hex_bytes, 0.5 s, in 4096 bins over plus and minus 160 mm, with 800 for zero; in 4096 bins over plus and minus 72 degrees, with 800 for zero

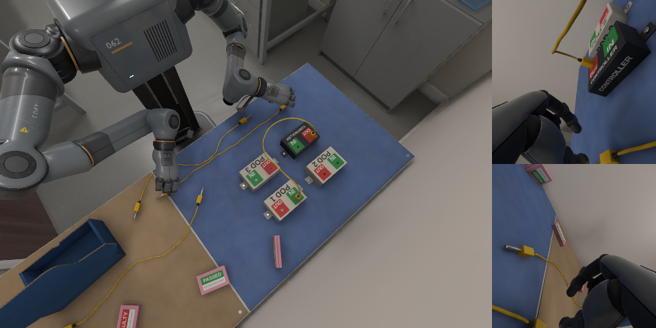R -271 726 176, -40 80 -44, 40 -28 -87, 16, tips 17 24 123, 26 69 125, 6 44 74, -13 40 66. L 150 733 518, 45 80 41, -87 27 42, 16, tips 16 -24 123, 25 -68 124, 6 -44 75, -13 -40 67. Base. Camera 800, -1 94 33, 100 1 0

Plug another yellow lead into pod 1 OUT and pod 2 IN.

7E178E8B67DB7A680ED588008008008008008008008008008008008008398338508367B17E8D4B800800800800800800800800800800800800800800800
